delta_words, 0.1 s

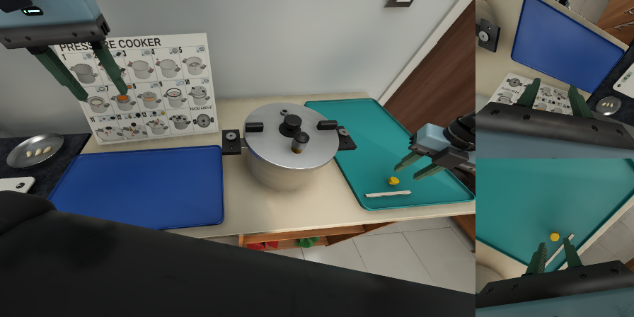R 449 353 223, 1 100 1, 82 0 -58, 33. L -241 151 266, 0 100 0, -96 0 -29, 56. Base. Camera 422, 0 80 60, 100 0 0

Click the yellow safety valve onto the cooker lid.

R down 17 tipaway 0 L right 0 B500500500
